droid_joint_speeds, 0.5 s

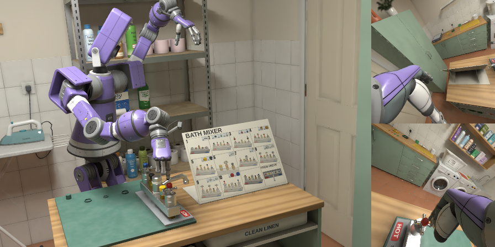R joints 68 24 -28 60 6 -89 58, 630 -343 182, 0 0 -100, 61 -79 0, 0, tips 21 44 81, 18 48 125, 6 44 74, -10 41 66. L joints 15 133 35 96 125 -82 28, 348 279 616, 0 0 -100, -100 0 0, 96, tips 15 12 123, 21 -106 124, 4 -106 125, -13 -107 122. Torso joints 528. Base. Camera 1436 -1414 704, -54 81 -24, 84 54 -7

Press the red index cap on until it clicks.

[-0.06, -0.01, 0.00, -0.03, -0.02, 0.08, 0.04, 1.00, 0.000, 0.000, 0.000, 0.000, 0.000, 0.000, 0.000, 0.000, 0.000, 0.000, 0.000, 0.000, -0.01, 0.00, 0.00, -0.01, 0.00, 0.00, 0.00, 0.00, 0.000, 0.000, 0.000, 0.000, 0.000, 0.000, 0.000, 0.000, 0.000, 0.000, 0.000, 0.000, 0.000, 0.000, 0.000, 0.000]
